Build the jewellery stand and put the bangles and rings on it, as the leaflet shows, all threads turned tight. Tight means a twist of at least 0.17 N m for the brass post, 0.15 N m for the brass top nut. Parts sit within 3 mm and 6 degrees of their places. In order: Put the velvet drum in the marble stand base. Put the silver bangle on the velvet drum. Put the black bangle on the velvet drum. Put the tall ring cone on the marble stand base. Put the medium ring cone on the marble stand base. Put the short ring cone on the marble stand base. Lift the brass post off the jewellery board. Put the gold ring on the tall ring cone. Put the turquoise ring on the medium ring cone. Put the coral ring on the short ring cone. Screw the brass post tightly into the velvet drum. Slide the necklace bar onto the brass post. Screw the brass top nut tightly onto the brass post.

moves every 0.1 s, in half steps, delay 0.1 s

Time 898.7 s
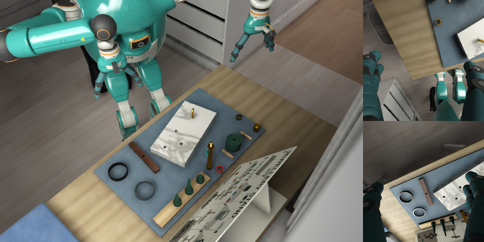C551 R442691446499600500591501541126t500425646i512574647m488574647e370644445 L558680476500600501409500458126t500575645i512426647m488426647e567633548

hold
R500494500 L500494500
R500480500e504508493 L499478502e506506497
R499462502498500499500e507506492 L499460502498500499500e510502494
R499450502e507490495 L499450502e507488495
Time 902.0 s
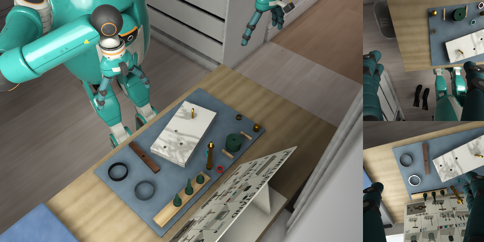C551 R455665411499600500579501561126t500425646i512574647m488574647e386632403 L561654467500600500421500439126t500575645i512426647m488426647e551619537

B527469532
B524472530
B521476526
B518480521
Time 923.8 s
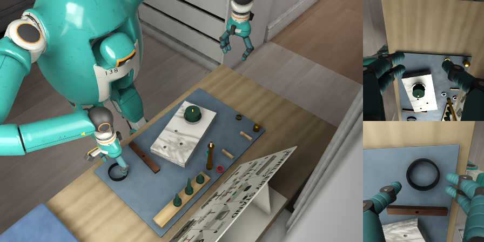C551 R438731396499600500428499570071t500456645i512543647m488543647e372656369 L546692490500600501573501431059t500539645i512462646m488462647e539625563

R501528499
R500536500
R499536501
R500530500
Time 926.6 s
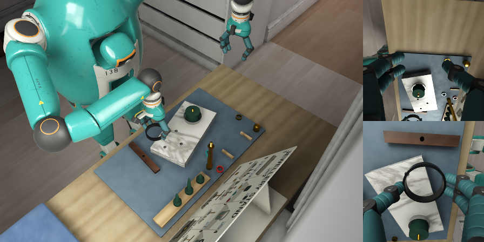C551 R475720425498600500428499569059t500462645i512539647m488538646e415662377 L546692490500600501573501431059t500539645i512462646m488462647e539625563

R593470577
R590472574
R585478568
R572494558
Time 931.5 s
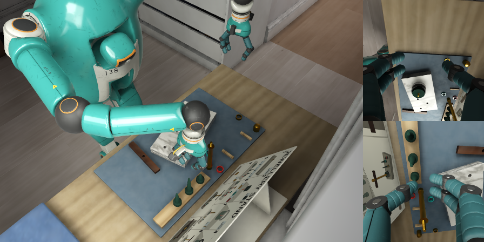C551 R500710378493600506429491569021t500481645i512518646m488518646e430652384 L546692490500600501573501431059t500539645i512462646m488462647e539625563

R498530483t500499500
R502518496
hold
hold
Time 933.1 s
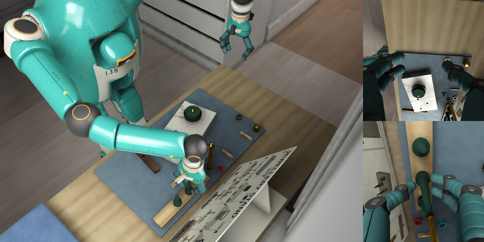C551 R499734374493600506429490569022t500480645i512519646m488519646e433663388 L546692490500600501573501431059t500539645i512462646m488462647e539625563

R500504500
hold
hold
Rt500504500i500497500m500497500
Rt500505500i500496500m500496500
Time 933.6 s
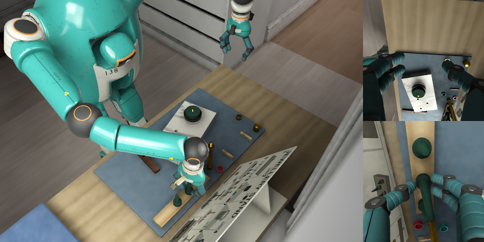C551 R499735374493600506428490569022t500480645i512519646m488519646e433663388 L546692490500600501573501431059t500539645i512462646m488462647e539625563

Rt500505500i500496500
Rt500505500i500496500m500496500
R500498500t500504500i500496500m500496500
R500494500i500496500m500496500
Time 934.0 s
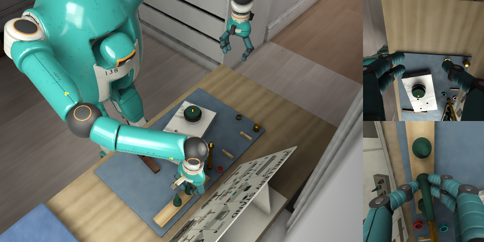C551 R499735374493600506428490569011t500486646i512514646m488514646e433663388 L546692490500600501573501431059t500539645i512462646m488462647e539625563

R500476503t500503498i500498499m500499499
R498454510t500511495i500493497m500493497
R493442539t500515492i500490495m500490495
R487446573t500515493i500489496m500489496
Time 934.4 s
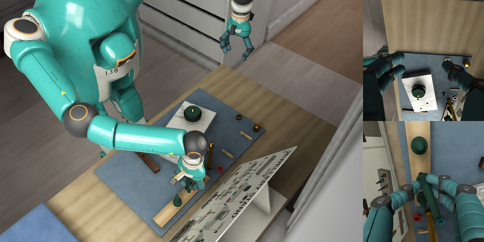C551 R499728376493600506429491569006t500489644i512511645m488512646e431660386 L546692490500600501573501431059t500539645i512462646m488462647e539625563

R482462603t500515492i500489495m500487494
R479478620t500518490i500486494m500484493e489498491
R476486628t500521488i500485493m500483492
R477486627i500484493
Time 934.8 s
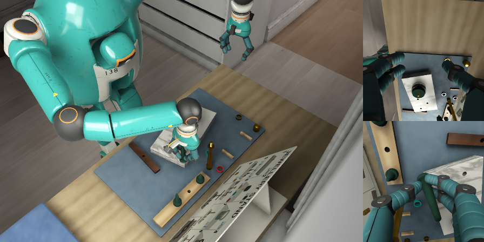C551 R495720403493600505428491569003t500491644i512510645m488511645e427659383 L546692490500600501573501431059t500539645i512462646m488462647e539625563

R479490625t500522487m500483492
R480494618t500522488
R484508599500500503500
R487522576
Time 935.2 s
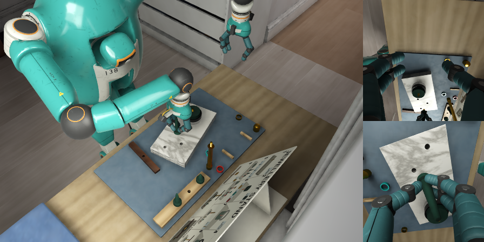C551 R491719428493600505429491569003t500491644i512510645m488511645e432662387 L546692490500600501573501431059t500539645i512462646m488462647e539625563

R493532545
R498532518t500520489i500485493m500484493
R498520504
hold
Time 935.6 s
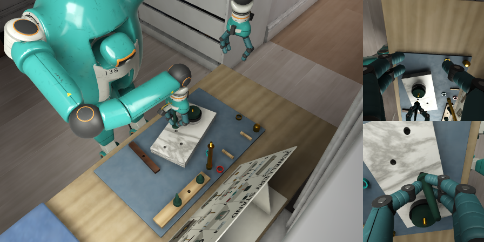C551 R490725435492600505429490569003t500491644i512510645m488511645e433665389 L546692490500600501573501431059t500539645i512462646m488462647e539625563

Rt500519490i500486494m500485494
hold
R500502500
Rt500518490
R500500500
Rt500517491i500487494m500486494
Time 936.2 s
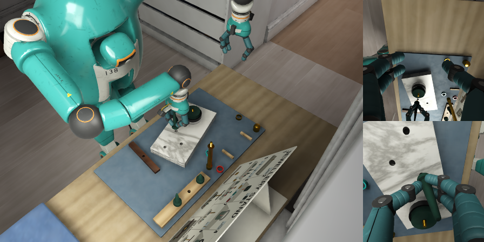C551 R490725435492600506429490569003t500491644i512510645m488511645e433666389 L546692490500600501573501431059t500539645i512462646m488462647e539625563

R501500499m500487494
R503500494504500502500
R504502493507500504500i500488495
R503506494
R501508499
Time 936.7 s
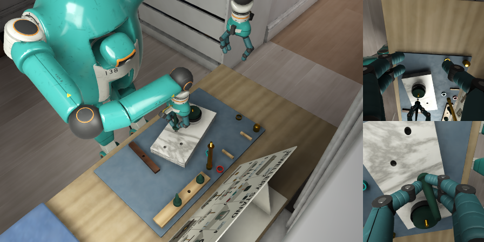C551 R490725433490599509429487569003t500491644i512510645m488511645e433666389 L546692490500600501573501431059t500539645i512462646m488462647e539625563

R500508500
R500510500
R500510500
R500510500
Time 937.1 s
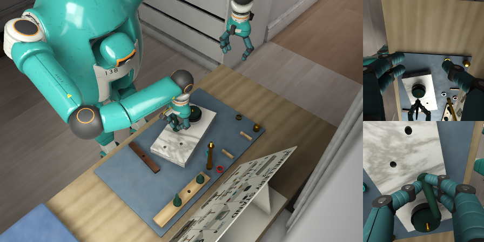C551 R490727433490599509429487569003t500491644i512510645m488511645e433667390 L546692490500600501573501431059t500539645i512462646m488462647e539625563

R500512500
R500514500
R500510500
R500506500
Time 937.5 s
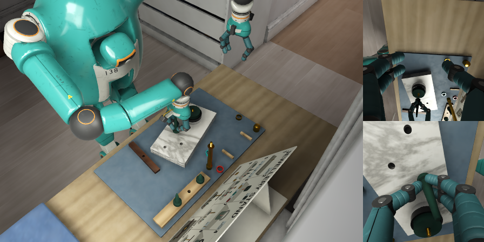C551 R490730433490599509429487569003t500491644i512510645m488511645e433668390 L546692490500600501573501431059t500539645i512462646m488462647e539625563

R500504500
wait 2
Rt500516492m500488495
Rt500509495i500494497m500493497
R500500500t500497500i500503500m500502500
R500494500t500489501i500509501m500508501
R500476500500498500500t500488502i500509502m500509502
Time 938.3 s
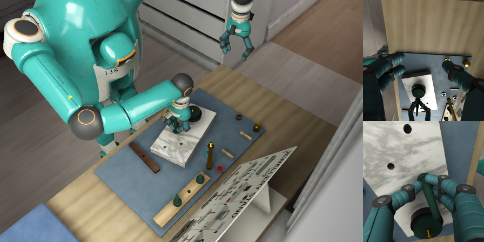C551 R490730433490599509429487569006t500489644i512512645m488512645e433668390 L546692490500600501573501431059t500539645i512462646m488462647e539625563

R501454499i500508501m500508501
R502428496t500496501i500503501m500503501
R499412487t500499500e503448483
R500416453t500501500m500499500
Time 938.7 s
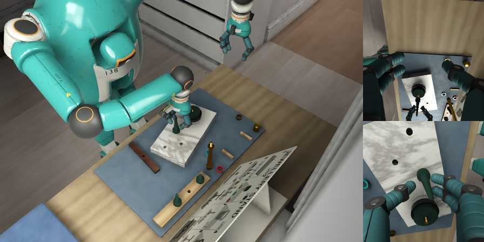C551 R490721433490599509428487568024t500479646i512520647m488520647e433664389 L546692490500600501573501431059t500539645i512462646m488462647e539625563

R499434418499500499500
R500462392
R500490381
R500504376499502499500
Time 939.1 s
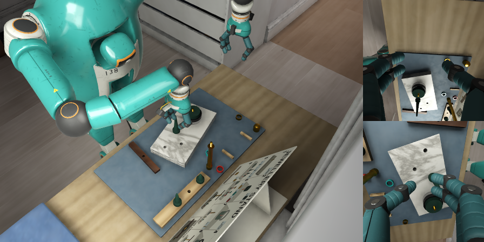C551 R490706414491599508428488569023t500480646i512520647m488520647e426654381 L546692490500600501573501431059t500539645i512462646m488462647e539625563

R500506376
R501506377497500497500
R501506377
R500512384
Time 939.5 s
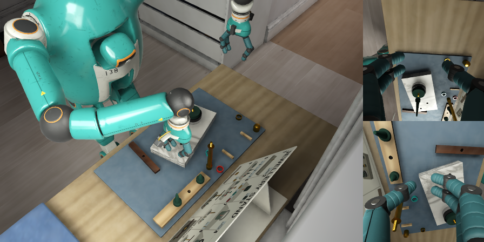C551 R490708387492599507428489569023t500480646i512520647m488520647e420652377 L546692490500600501573501431059t500539645i512462646m488462647e539625563

R500522395496500498500
R500538422
R501550449
R501548475499500499500
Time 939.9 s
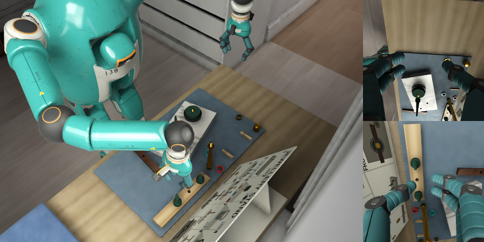C551 R490714366493600506428490569023t500480646i512520647m488520647e422655378 L546692490500600501573501431059t500539645i512462646m488462647e539625563

R502534490
R501518499
R501506501
hold
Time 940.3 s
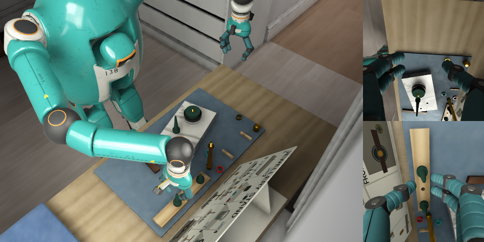C551 R490720364493600506428491569023t500480646i512520647m488520647e422657379 L546692490500600501573501431059t500539645i512462646m488462647e539625563

hold
R500520503
R501538504499500501500e507512507
R501552504500500503500e510516510
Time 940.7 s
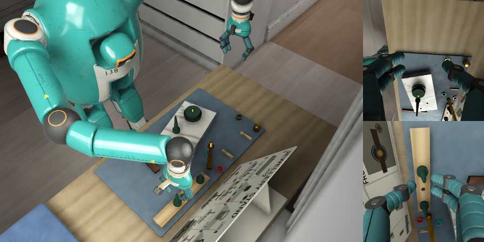C551 R490722364494600506428491569023t500480646i512520647m488520647e422658379 L546692490500600501573501431059t500539645i512462646m488462647e539625563

R501552501e508522512
R499546501
R500530500
R500516500
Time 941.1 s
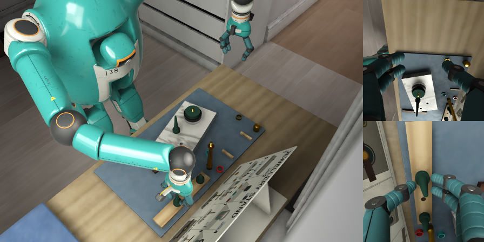C551 R490733365492600506428490569023t500480646i512520647m488520647e424662381 L546692490500600501573501431059t500539645i512462646m488462647e539625563

hold
hold
hold
Rt500505500i500494500m500494500
R500500500500498500500
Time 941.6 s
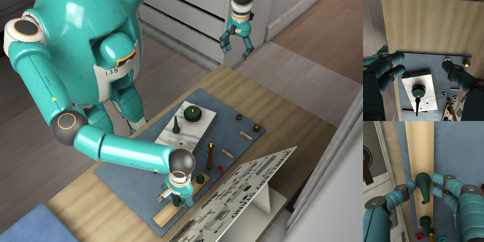C551 R490735365492600506429490569023t500480646i512520647m488519647e424663382 L546692490500600501573501431059t500539645i512462646m488462647e539625563

Rt500505500i500494500m500494500
Rt500505500i500494500m500495500
Rt500504499i500496499m500496499
R500494500t500514495i500489496m500489496
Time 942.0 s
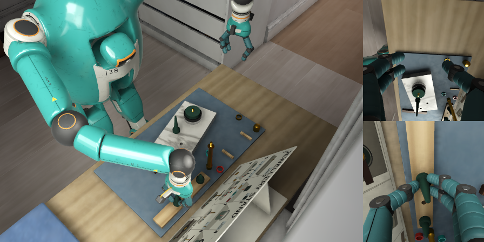C551 R490735365492600506428490569009t500486646i512512647m488512647e424663382 L546692490500600501573501431059t500539645i512462646m488462647e539625563

R500476500t500515493i500489495m500488495
R501456507t500511495i500492496m500492496
R502446534500496500500i500492497m500492497
R504446565500494500500t500508497i500493498m500493498
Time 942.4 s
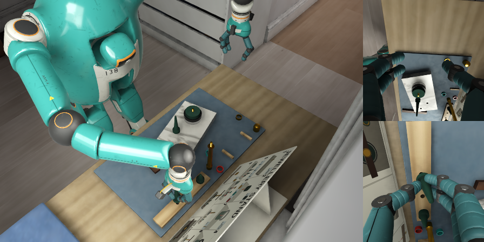C551 R490727368492600506427491568003t500489645i512510646m488509646e423660380 L546692490500600501573501431059t500539645i512462646m488462647e539625563

R506460594500492500500
R507474612500490500500t500509496m500493497
R509484622501490501500t500508497i500494498m500494498e515498510
R510486623501490501500t500506497i500496498m500496498e525498515
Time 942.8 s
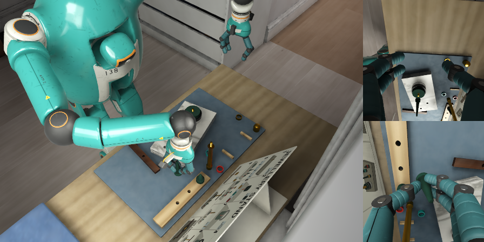C551 R492720391492600505423491563003t500489645i512510646m488509646e423658380 L546692490500600501573501431059t500539645i512462646m488462647e539625563

R507490618501490501500t500505498i500497499m500497499e529502519
R506496610501490501500t500504499i500498499m500498499
R508506589501492499500t500503499
R506524567501494499500
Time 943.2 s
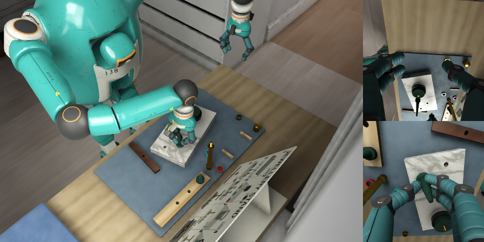C551 R494718413492600504419491557005t500488645i512510646m488510646e428659383 L546692490500600501573501431059t500539645i512462646m488462647e539625563

R502532540i500498499m500498499
R501530516501498501500t500503499
R501518501t500502499
R500508500
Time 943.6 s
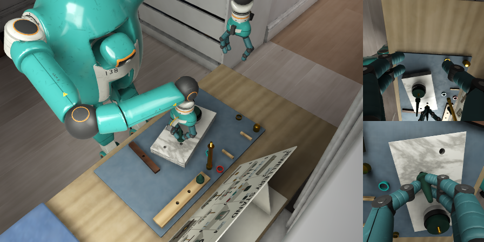C551 R494725420491600505417490555005t500488645i512510646m488510646e432663387 L546692490500600501573501431059t500539645i512462646m488462647e539625563

hold
Rt500504498
Rt500505498i500497499m500497499
Ri500496499m500496499
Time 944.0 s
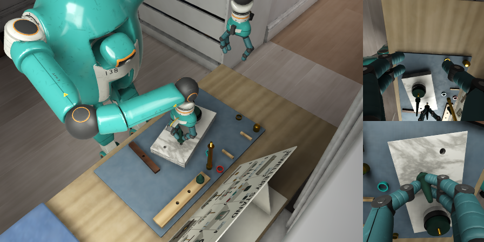C551 R494725420491600505417490555005t500488645i512510646m488510646e432663387 L546692490500600501573501431059t500539645i512462646m488462647e539625563

Rt500506498
hold
hold
R502502496504500502500t500504499i500497499
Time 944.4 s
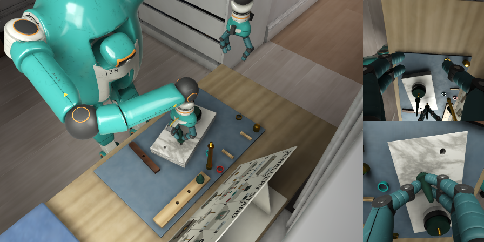C551 R494725420491600505417490555004t500489645i512510647m488510646e432663387 L546692490500600501573501431059t500539645i512462646m488462647e539625563

R503506494508500506500t500502499i500498499m500498499
R503510494i500499499
R501510499t500501499m500499499
R500510500i500499500m500499500
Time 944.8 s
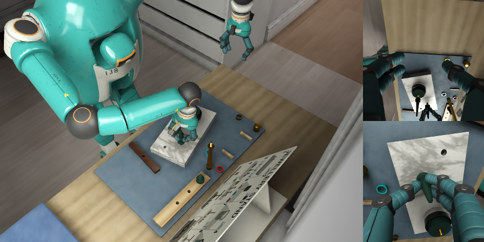C551 R495727419489599509418486555005t500488645i512510646m488510646e432664388 L546692490500600501573501431059t500539645i512462646m488462647e539625563

R500510500t500503499i500498500m500498500
R500510500t500506498i500495499m500495499
R500510500t500507497i500494498m500494498
R500512500t500506498i500495498m500495498
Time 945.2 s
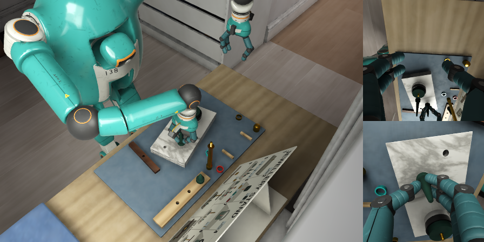C551 R495729419489599508418486555004t500489645i512510647m488509647e432666388 L546692490500600501573501431059t500539645i512462646m488462647e539625563

R500510500t500503499i500498499m500497499
Rm500498499
Rt500502499i500499499m500499499
Ri500499500
Rt500501500
Ri500499500m500499500
Rt500501500i500499500m500499500
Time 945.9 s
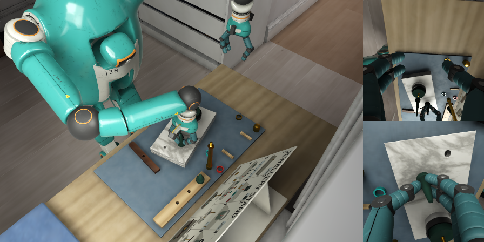C551 R495730419489599508418486555005t500488645i512511647m488510647e432666389 L546692490500600501573501431059t500539645i512462646m488462647e539625563

R500500500501498501500t500499500i500501500m500501500
R500498500t500497500i500503500m500503500
R500486500500500500500t500496500i500505500m500504500
R500464500t500492500i500508500m500509500
R503438492500502500500t500494500
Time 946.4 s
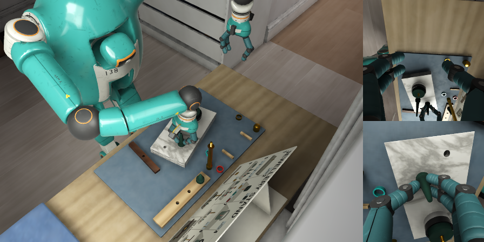C551 R495729419488599509417485554010t500486646i512513647m488512647e432666388 L546692490500600501573501431059t500539645i512462646m488462647e539625563

R509418478499506499500m500505500
R521428450499510499500
R536460416497512497500
R545496396496514498500
